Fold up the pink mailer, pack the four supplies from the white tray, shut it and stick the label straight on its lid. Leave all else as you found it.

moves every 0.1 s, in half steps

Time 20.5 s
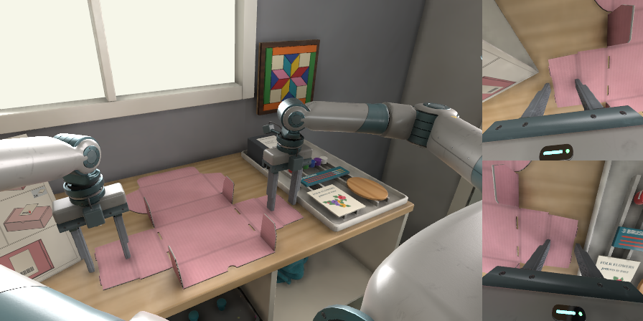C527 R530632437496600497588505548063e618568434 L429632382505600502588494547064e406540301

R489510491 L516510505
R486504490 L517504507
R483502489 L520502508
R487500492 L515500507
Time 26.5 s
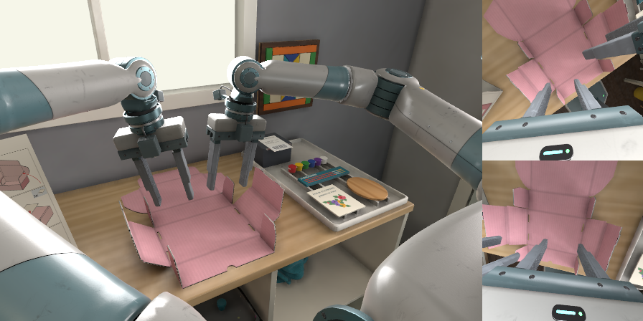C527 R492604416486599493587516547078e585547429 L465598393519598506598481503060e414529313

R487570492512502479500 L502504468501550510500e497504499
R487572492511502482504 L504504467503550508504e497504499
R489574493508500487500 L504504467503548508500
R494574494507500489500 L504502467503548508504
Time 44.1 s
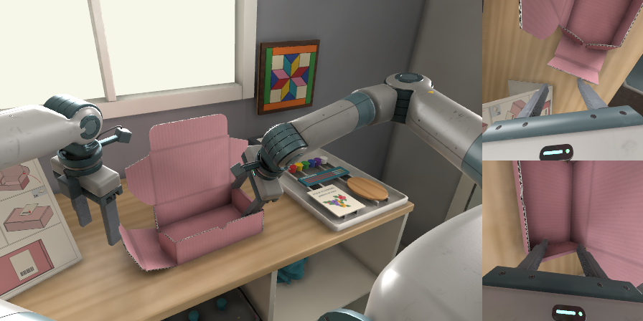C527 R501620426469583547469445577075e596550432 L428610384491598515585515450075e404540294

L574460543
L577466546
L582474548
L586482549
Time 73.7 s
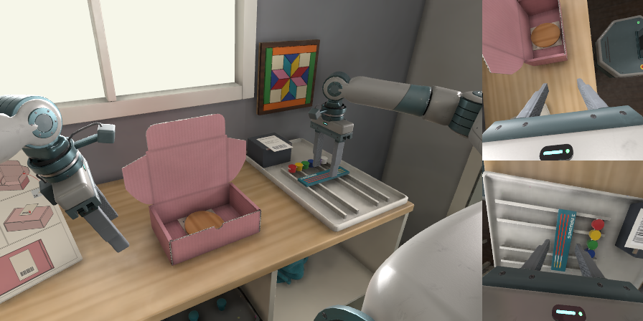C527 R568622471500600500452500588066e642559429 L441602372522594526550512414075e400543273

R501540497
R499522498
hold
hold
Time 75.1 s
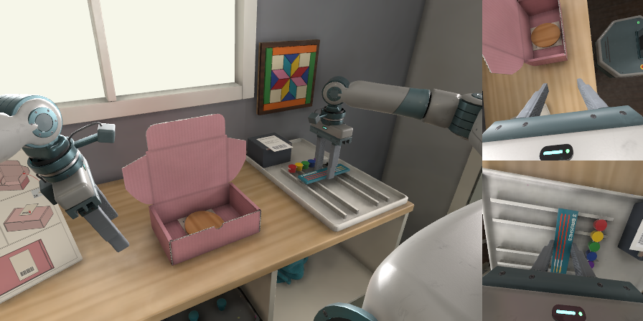C527 R568623471500600500452500588044e642560429 L441602372522594526550512414075e400543273

R490390484
R467390460
R443410433
R422446408
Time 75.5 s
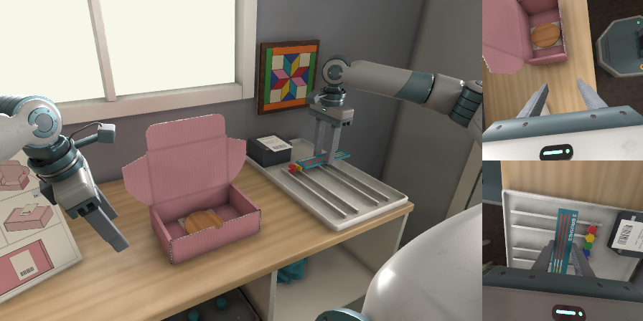C527 R563608465500600500452500588044e640553429 L441601372522594526550512414075e400544273

R411472393e449480511
R406488386
R404494385
R400498386
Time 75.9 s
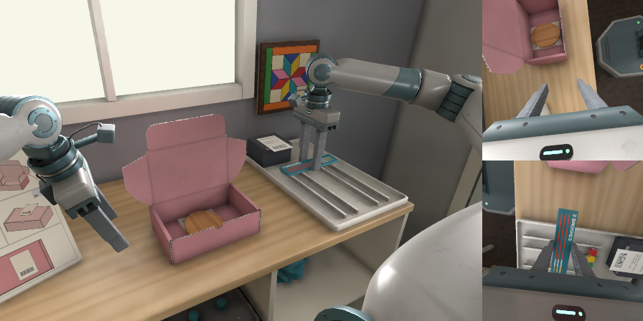C527 R548605448500600500452500588044e632550431 L441602372522594526550512414075e400543273

R396500392498498501500
R388502401e396490510
R381502412e388488506
R376502420
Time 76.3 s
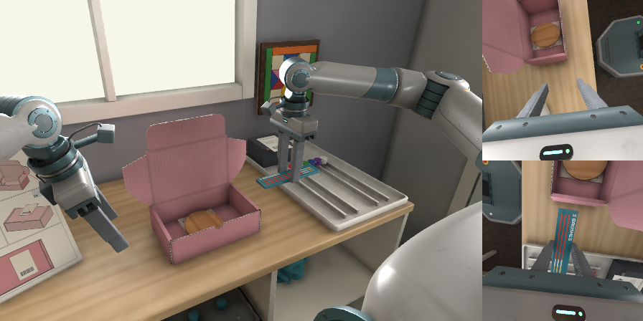C527 R530606433501600500451500587044e617549433 L441602372522594526550512414075e400543273

R371502426
R368502429
R367504431
R367504431501498502500e361496476
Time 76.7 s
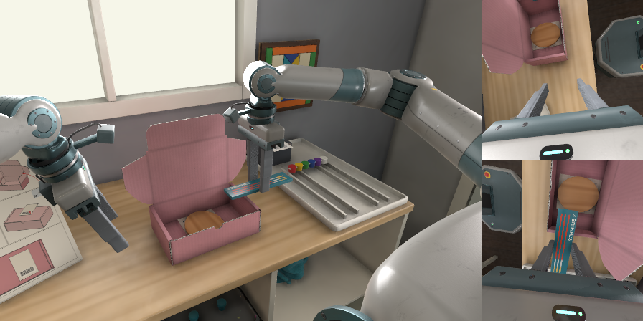C527 R510607422501600499451501587044e596548432 L441602372522594526550512414075e400543273

R369504431e367494469
R369502431
R372502434
R392502444
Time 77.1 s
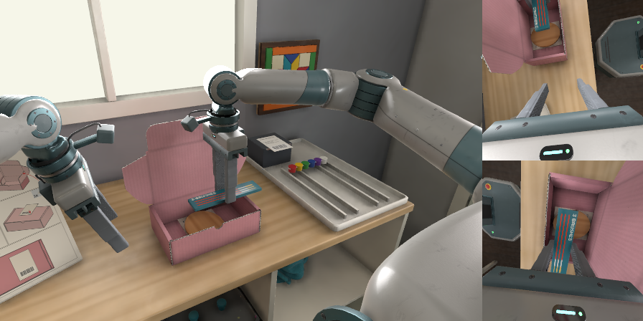C527 R489607412501600499450501587044e575547426 L441602372522594526550512414075e400543273

R420502457
R453500474
R478498486
hold
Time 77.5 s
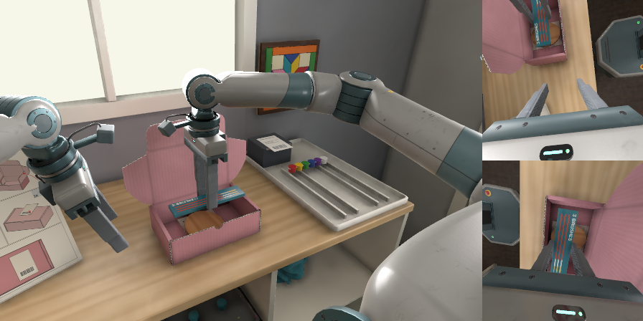C527 R481608407500600499450501587044e565547422 L441602372522594526550512414075e400543273

hold
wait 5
R504498501
hold
hold
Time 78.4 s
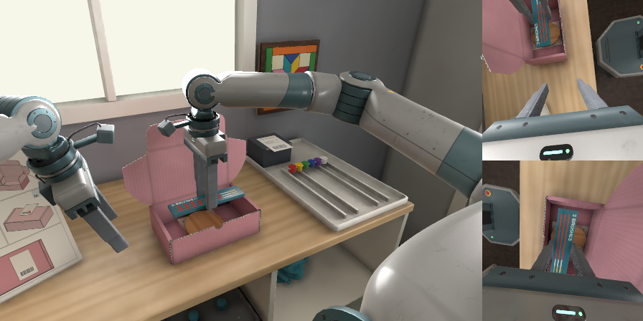C527 R481608407500600500450500587044e564547422 L441602372522594526550512414075e400543273

hold
hold
R505514496
R506534494
R506560494
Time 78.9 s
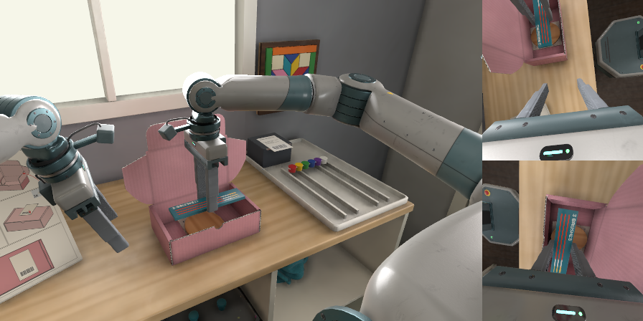C527 R481611407500600500450500587044e565549422 L441602372522594526550512414075e400543273

R503576497e502540506
R502588499
R501588502
R501570502
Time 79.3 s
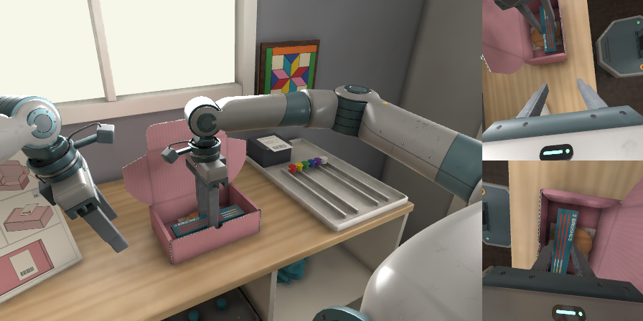C527 R481624407500600499450501587044e565555423 L441602372522594526550512414075e400543273

R503548501
R502524499
R504510499501500502513
R502502499
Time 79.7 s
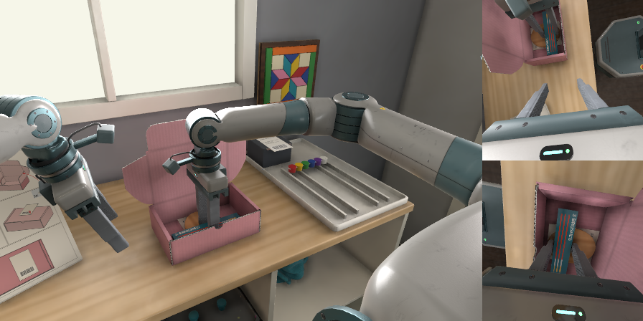C527 R481629407500600500450500587057e565559423 L441602372522594526550512414075e400543273

hold
hold
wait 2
R502472499
R502444499
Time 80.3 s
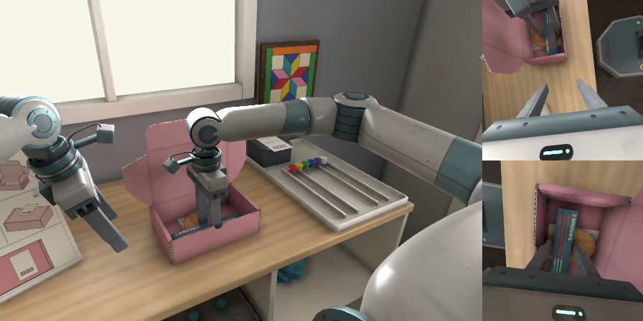C527 R481627407500600500450500587057e565559424 L441602372522594526550512414075e400543273

R502406499
R509382501
R529378511e519430500
R555390526
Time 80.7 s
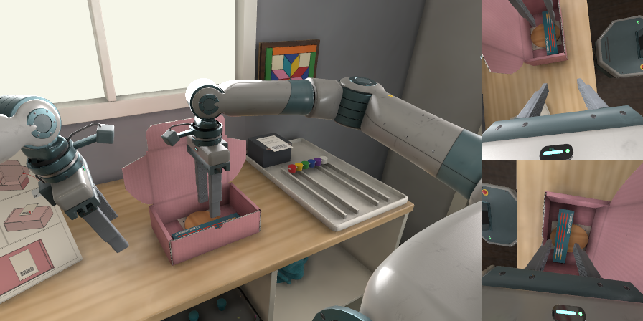C527 R483611408499600500450500587057e566550423 L441602372522594526550512414075e400543273

R586424541
R608456552
R624480559
R631492563499502498500e625500533
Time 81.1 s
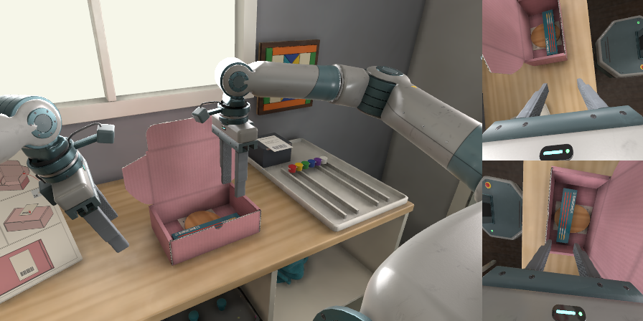C527 R499603416499600500450500587057e580546428 L441602372522594526550512414075e400543273

R631496563
R631498563
R631498563
R631500563
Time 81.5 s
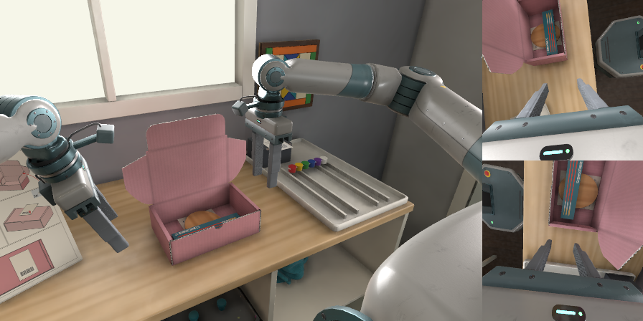C527 R516603425499600500451500587057e601546432 L441602372522594526550512414075e400543273

R629498568
R623498574e614510499
R609498590e598510496
R594498603500502500496e576510495
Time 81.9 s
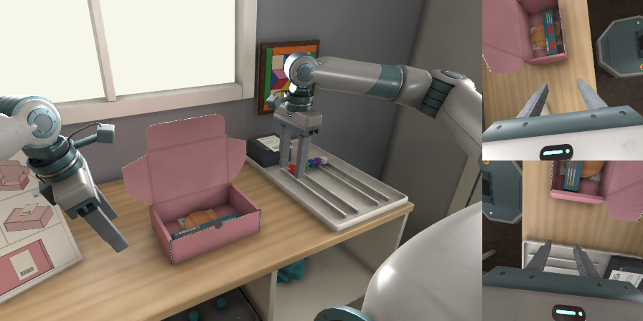C527 R535603437499600500451500587057e619548432 L441602372522594526550512414075e400543273

R578498617e549508496
R566500625500502500495
R560500632
R556498633
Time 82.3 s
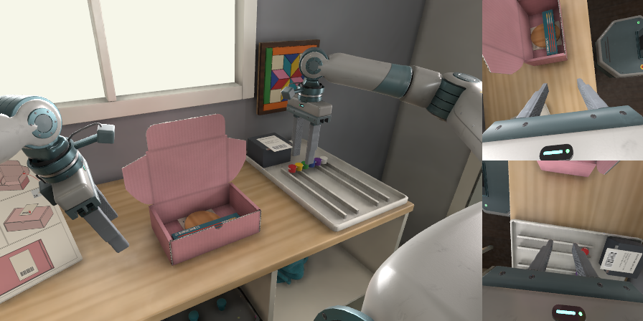C527 R547603458499600499452501588050e627550432 L441602372522594526550512414075e400543273

R557498635
R554500634504500499496
R553510630
R549524620504502499500e468506505
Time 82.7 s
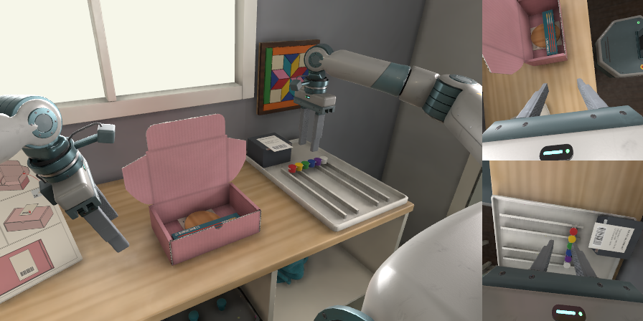C527 R555604479499600499452501588046e625551432 L441602372522594526550512414075e400543273

R539542588
R522550552
R510542522
R502524506502500499500
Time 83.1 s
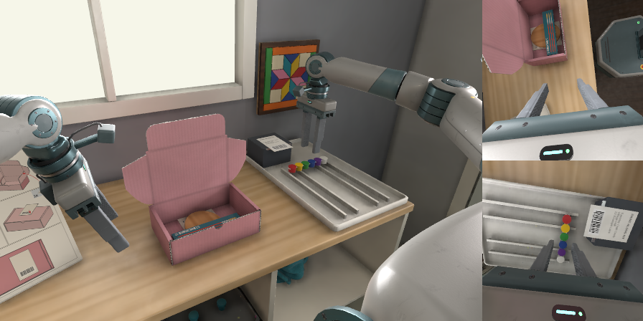C527 R558611488500600499452500588046e623553433 L441602372522594526550512414075e400543273

hold
hold
hold
R502500499
R502504499
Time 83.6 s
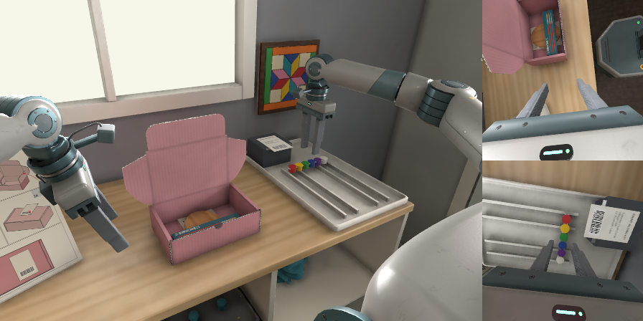C527 R558612488500600500452500588046e623554433 L441602372522594526550512414075e400543273

R503526501
R503550503500498500500
R503568503
R503572503
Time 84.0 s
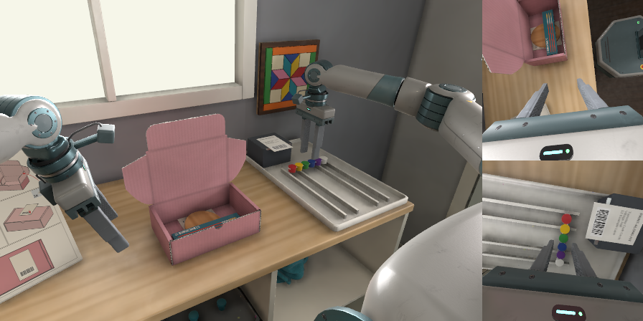C527 R559618489500600500452500588046e623557433 L441602372522594526550512414075e400543273

R502558499
R502540499
R501522497
hold
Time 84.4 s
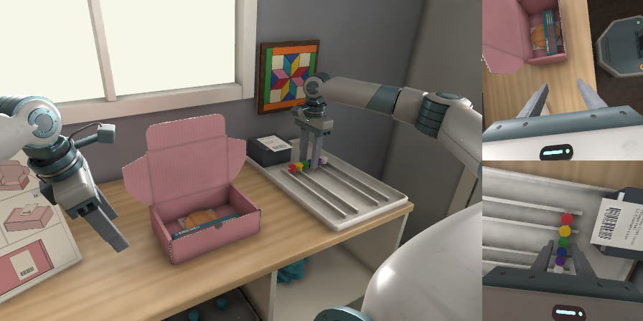C527 R559626489500600499452500588046e623561433 L441602372522594526550512414075e400543273

hold
hold
R502498499500500500473
hold
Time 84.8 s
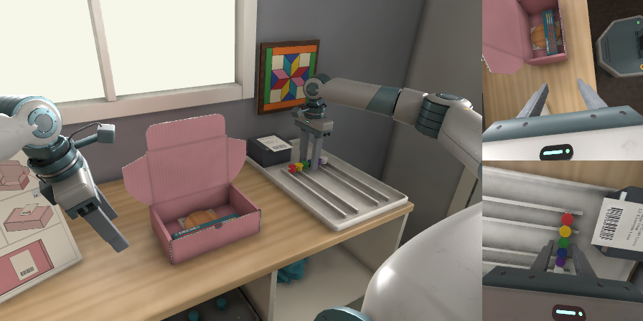C527 R559626489500600500452500588042e624562433 L441602372522594526550512414075e400543273

hold
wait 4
R499498498
R499498496
hold
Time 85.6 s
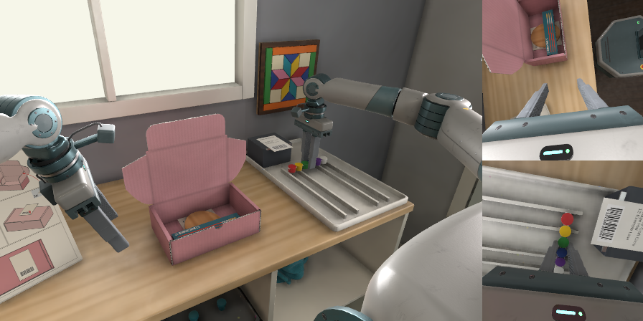C527 R559626489500600499452500588025e623562433 L441602372522594526550512414075e400543273

hold
hold
hold
R502478499
R501454497
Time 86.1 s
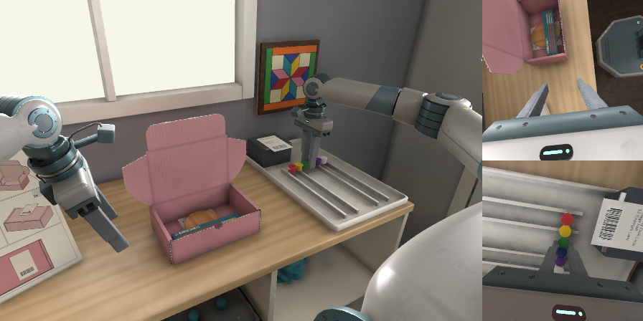C527 R558625489500600499452500588025e623561433 L441602372522594526550512414075e400543273

R498416494e492456496
R494390483e490446497
R482392453e499446496
R470412417e511458494
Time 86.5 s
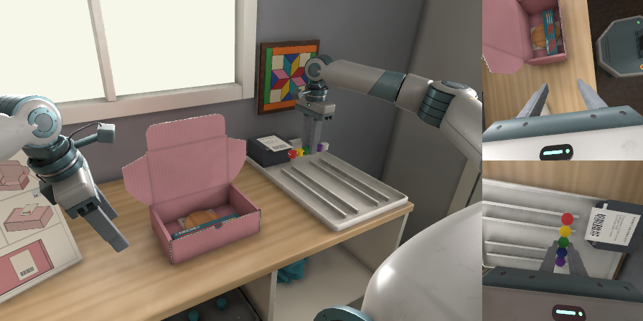C527 R557610485500600500452500588025e623554433 L441601372522594526550512414075e400543273

R459448387e517474494
R452474373
R449490363
R449496361
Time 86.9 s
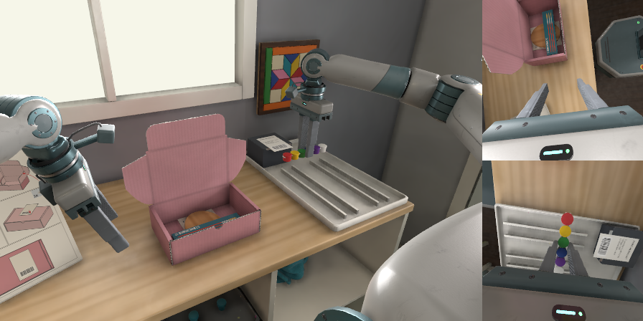C527 R549606466500600501452499588025e626551432 L441602372522594526550512414075e400544273

R450498359
R448500359498498501500
R440500362e463492504
R428502370
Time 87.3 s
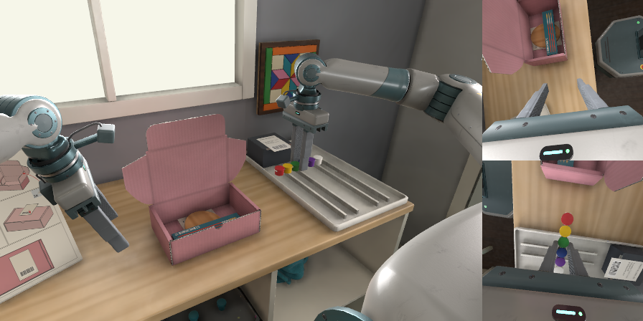C527 R541605445500600501451499587025e625551432 L441601372522594526550512414075e400543273

R411502382
R396504398
R382504413
R374504422e374494496
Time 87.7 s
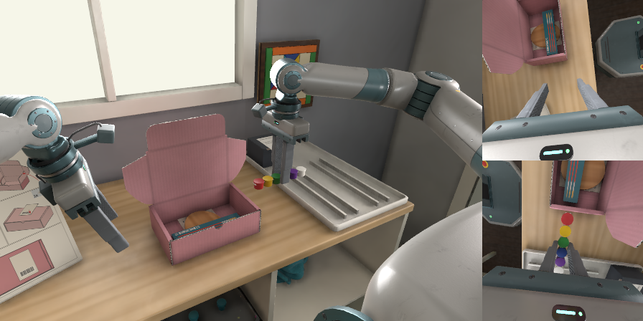C527 R525606430501600500451500587025e611549433 L441602372522594526550512414075e400543273

R372502427e370490489
R371502432
R371502432
R369502433501498502500
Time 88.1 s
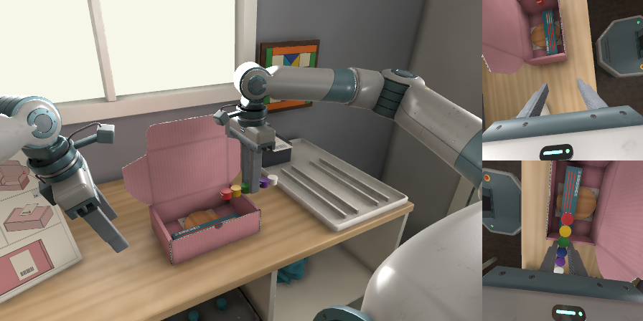C527 R504607419501600500451501587025e591548431 L441602372522594526550512414075e400543273

R369502433
R374502435e371500457
R395502445e395498460
R420502457
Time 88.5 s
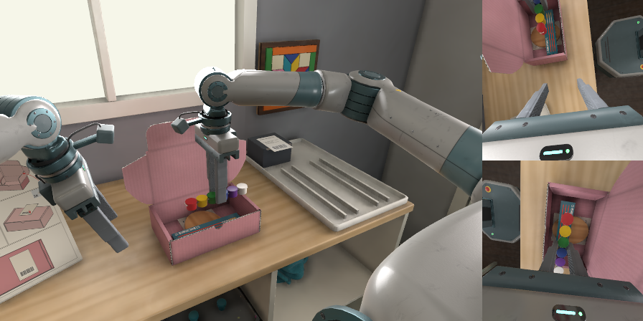C527 R485607410501600500450501587025e570547425 L441602372522594526550512414075e400543273

R453500474
hold
hold
hold
hold
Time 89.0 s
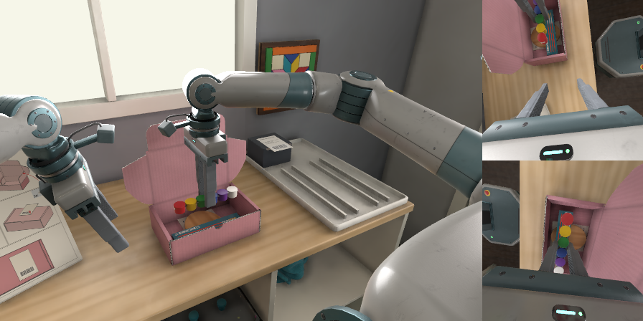C527 R481608407500600500450500587025e565547422 L441602372522594526550512414075e400543273

R505514496
R507534496
R507556496
R504568499
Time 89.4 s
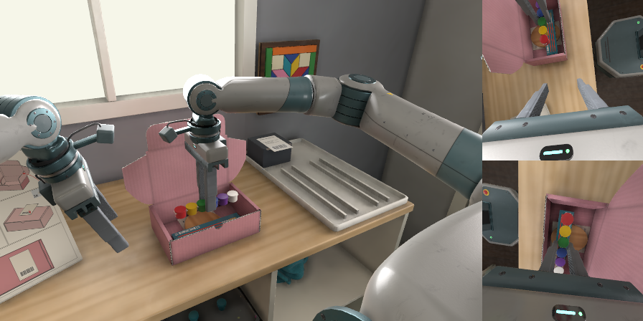C527 R481612407500600500450500587025e565550423 L441602372522594526550512414075e400543273

R503574501
R501574504
R501560502
R501542502e498522501
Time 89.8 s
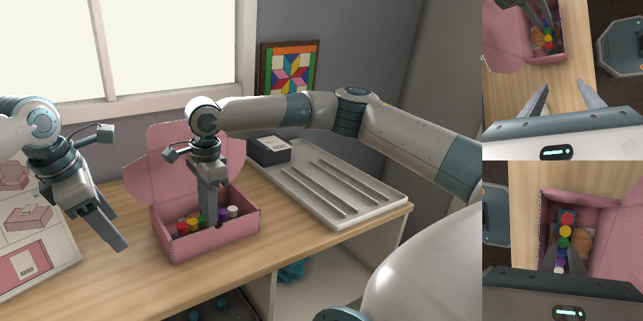C527 R481623407500600500450500587025e565557423 L441602372522594526550512414075e400543273

R502522499
R502510499500500500513
hold
hold
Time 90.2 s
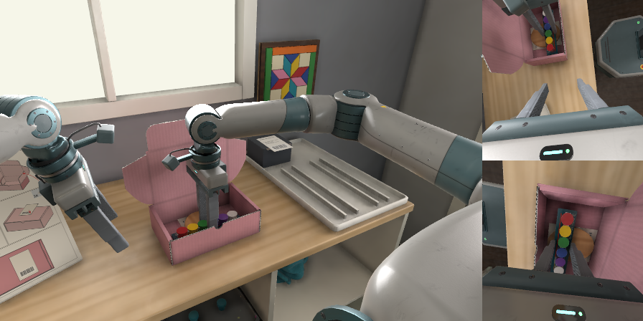C527 R481626407500600500450500587038e565558423 L441602372522594526550512414075e400543273

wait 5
R504496499
hold
hold
hold
hold
R502476499
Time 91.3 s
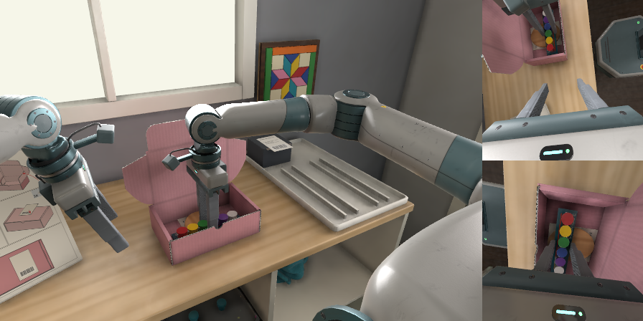C527 R481626407500600500450500587038e565558423 L441602372522594526550512414075e400543273

R504450501 L503494501498500501489
R504416501501500502500 L506476513497500503500
R512396504499500503487 L512454528493500504483
R535402516496500508500 L518426547491500510500
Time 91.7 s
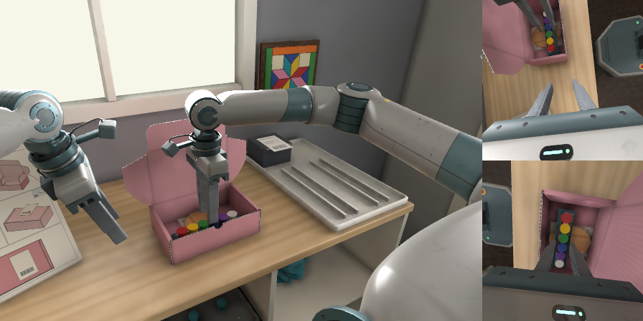C527 R482616408500600500450500587025e566553423 L441599373521594525550511414047e401541275

R565424529492500513488e584472530 L525404561487500511483
R590454541489500518500 L529388573486498513500e544416616
R605478547486500522487 L530382576484498514483e556408620
R607498548486500522500 L531382578484500514500e567408621
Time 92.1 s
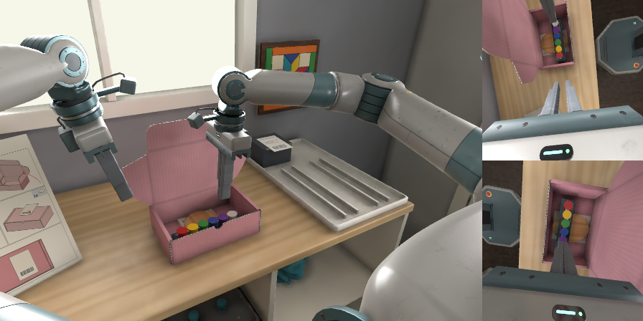C527 R492607413491600495450500587000e582550429 L445584384516597518550508414013e406529292

R602516546488500521500 L533386578484500514494
R574530532491500516500 L540394586486500513500
R544538519 L551406593487500513495
R519540506 L562424601489500512500
